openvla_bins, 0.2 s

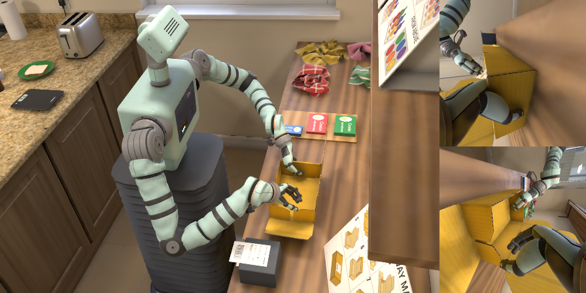R 251 188 1403, 73 63 27, 29 -64 71, 22, tips 13 22 104, 17 57 105, 3 56 105. L 307 92 1618, 74 61 28, 25 -64 73, 6, tips 15 -30 104, 17 -48 105, 4 -49 104. Base. Camera 1162, -11 -76 -64

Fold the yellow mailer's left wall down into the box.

116 136 107 144 96 149 149 128 124 128 128 133 128 128 136 128 128 128 128 128 128 128 0 128 128 128 128 128 128 128 128 128 128 128 128
